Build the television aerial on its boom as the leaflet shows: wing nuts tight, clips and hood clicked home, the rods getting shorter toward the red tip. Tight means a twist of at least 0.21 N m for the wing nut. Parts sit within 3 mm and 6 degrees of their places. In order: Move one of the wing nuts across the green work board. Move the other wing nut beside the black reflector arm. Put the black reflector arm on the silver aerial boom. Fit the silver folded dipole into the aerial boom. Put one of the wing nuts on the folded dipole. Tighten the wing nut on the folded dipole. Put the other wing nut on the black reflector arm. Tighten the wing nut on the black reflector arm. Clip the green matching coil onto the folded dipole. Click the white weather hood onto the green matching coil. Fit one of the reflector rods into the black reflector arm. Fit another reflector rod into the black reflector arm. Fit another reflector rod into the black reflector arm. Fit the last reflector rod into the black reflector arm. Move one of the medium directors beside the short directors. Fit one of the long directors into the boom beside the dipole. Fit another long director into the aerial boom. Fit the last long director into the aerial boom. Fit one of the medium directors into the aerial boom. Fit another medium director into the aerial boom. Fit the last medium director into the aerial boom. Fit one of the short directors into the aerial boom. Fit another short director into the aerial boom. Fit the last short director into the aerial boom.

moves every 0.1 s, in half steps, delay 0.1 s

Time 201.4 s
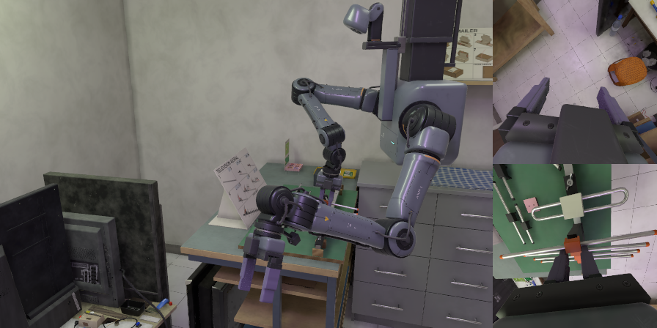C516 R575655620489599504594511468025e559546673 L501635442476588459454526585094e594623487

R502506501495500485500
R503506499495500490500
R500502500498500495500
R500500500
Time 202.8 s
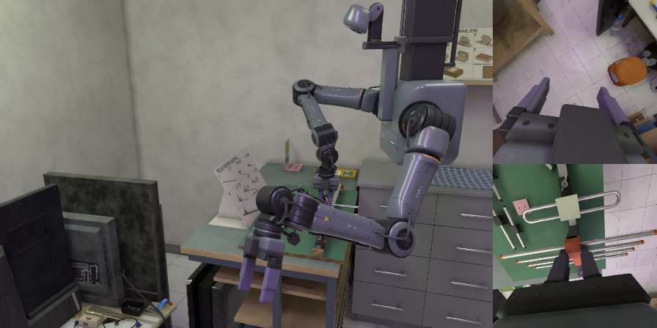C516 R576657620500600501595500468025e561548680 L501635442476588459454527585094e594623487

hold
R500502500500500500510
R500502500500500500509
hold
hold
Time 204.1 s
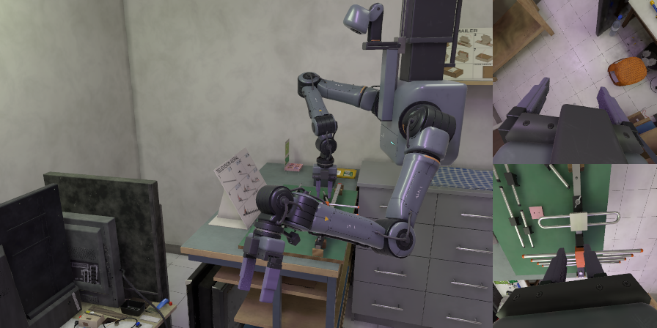C516 R576650632499600500598501482034e569542694 L501635442476588459454526585094e594623487

R503568613500462500500e604582614 Le500500500
R501566612500460500500e611564595 Le500500500
R502566610502460501500e609552577
R502562604501464503500
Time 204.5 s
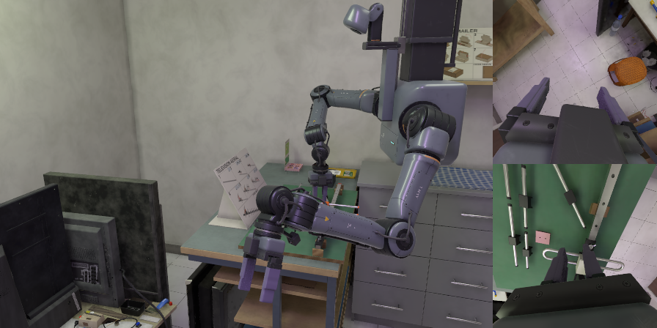C516 R576667660501600500599499515031e597562723 L501635442476588459454526585094e594623487

R501554591499468502500e585526540
R499542562500478500500e553520523
R500530532502488501500e520512508
R500518511
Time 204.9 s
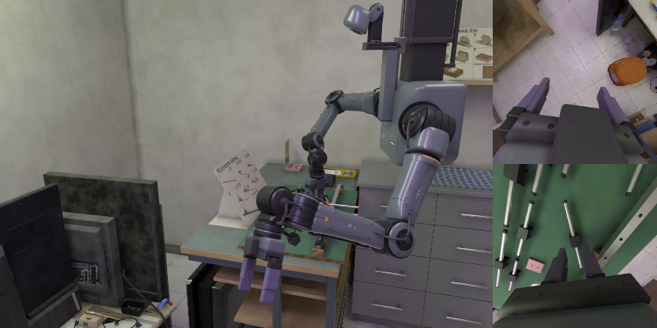C516 R577678677501600500594499535031e609567729 L501635442476588459454526585094e594623487

R500506500500498500500
hold
hold
R500500500
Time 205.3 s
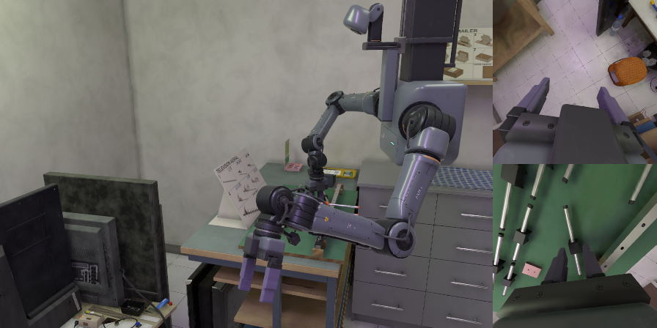C516 R577679677500600500593500536031e609567729 L501635442476588459454527585094e594624487

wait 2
R498518499
R498536499
R498532499
R500520500499498502469
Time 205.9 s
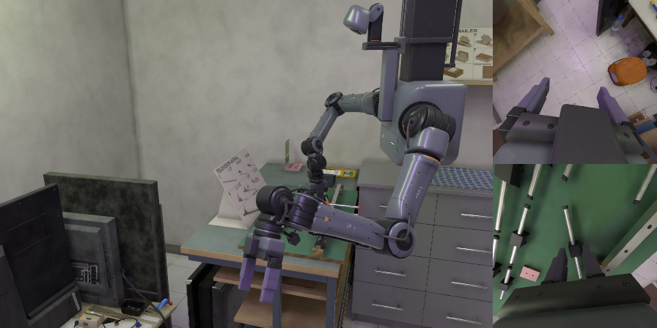C516 R577684677501600500593499536031e607569727 L501635442476588459454527585094e594624487

R500510500
R500504500500500500500
hold
hold
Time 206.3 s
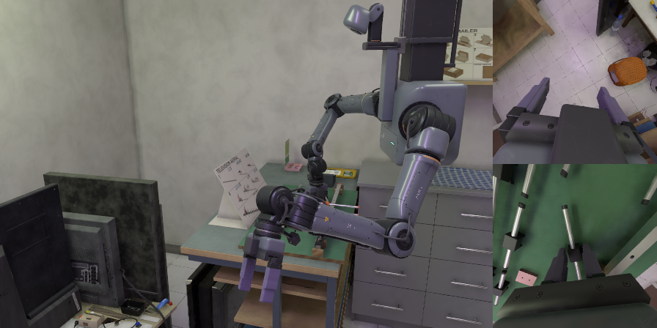C516 R577686677500600500593500537026e607570727 L501635442476588459454527585094e594624487

hold
R499496502
R497476503500506500500
R490460505500516500500
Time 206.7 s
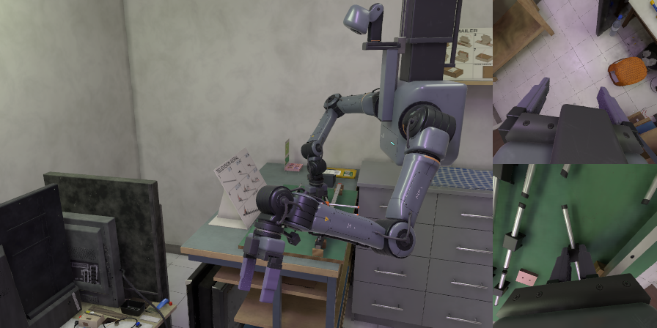C516 R577686677500600500593500537019e607570727 L501635442476588459454527585094e594624487

R470472510500546500500
R450494517500574500500e481494493
R443506519501580498500
R448512516500570500500
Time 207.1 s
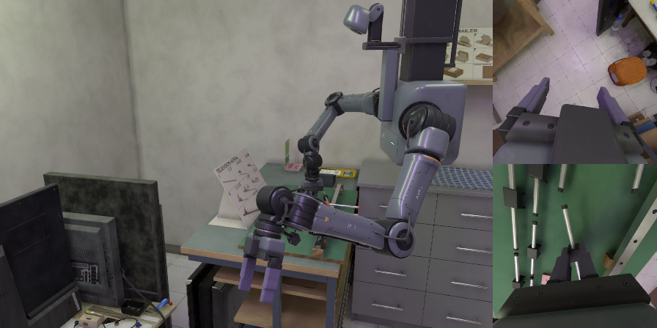C516 R569680680500600500600500496019e605568727 L501634442476588459454527585094e594623487

R470524510500544500500
R490530503500518500500
R498518499
R500506500
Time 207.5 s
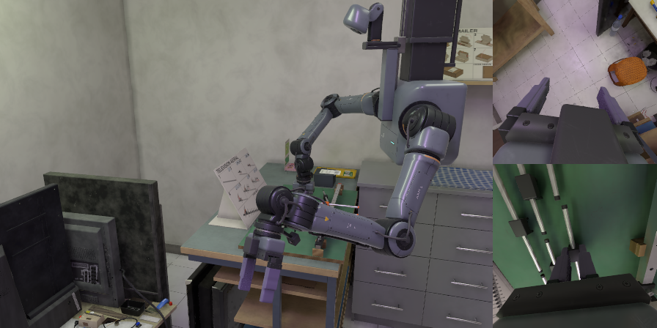C516 R563686682500600500595500468019e602570725 L501635442476588459454527585094e594623487

R499500502500500500500
hold
R500500500
hold
hold
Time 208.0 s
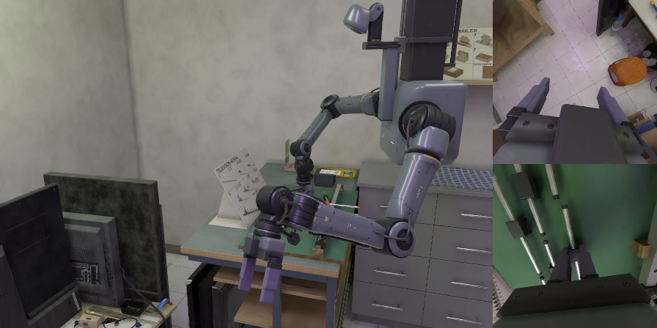C516 R563686682500600500595500468019e602571725 L501635442476588459454527585094e594623487

hold
R500500500500502500510
hold
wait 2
R500496500
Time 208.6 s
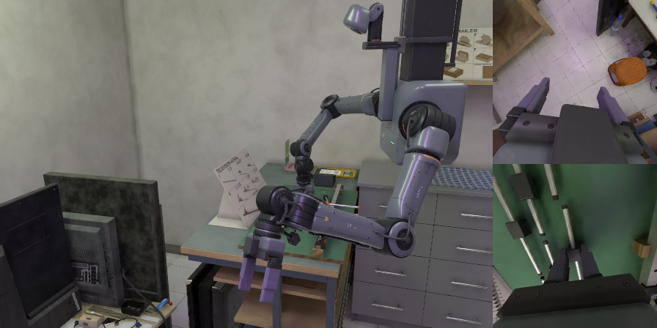C516 R563686682500600500595500467029e602571725 L501635442476588459454527585094e594623487

R499482502
R494466509
R475466537
R454476568500498500500
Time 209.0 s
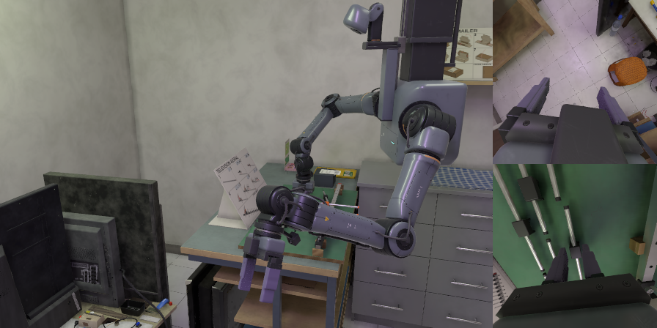C516 R562682683500600500595500467029e604569726 L501635442476588459454527585094e594623487

R445482580
R450488577e496484500
R464500554e491494496
R480508529e493504495
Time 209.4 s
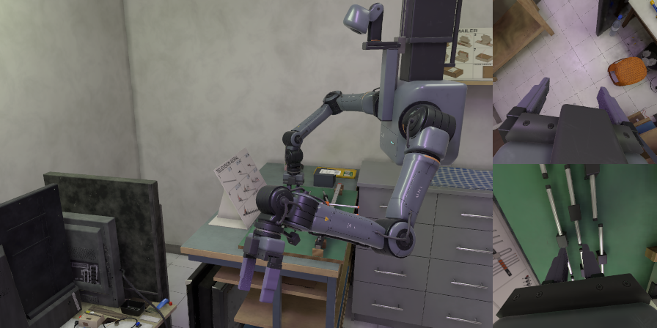C516 R552678699500600500595500468029e605566727 L501635442476588459454526585094e594624487

R494510510e494502498
hold
hold
hold
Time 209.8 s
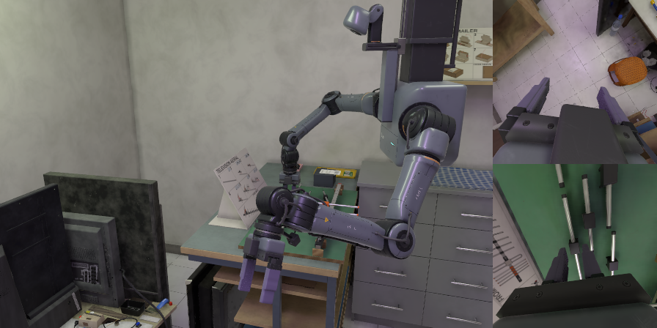C516 R549679703500600500595500468029e604566727 L501635442476588459454527585094e593624487

hold
hold
hold
hold
R500520500
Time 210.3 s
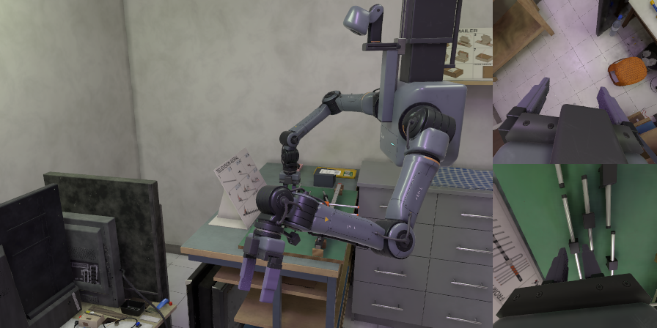C516 R549679703500600500595500468029e604566727 L501635442476588459454527585094e593624487

R500536500
R502532501
R499520502500500500471
R500510500
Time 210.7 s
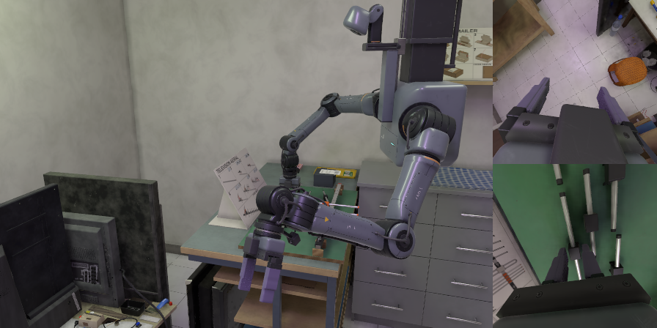C516 R549685703500600500595500468029e602569725 L501635442476588459454527585094e593624487

hold
R500500500
hold
hold
hold
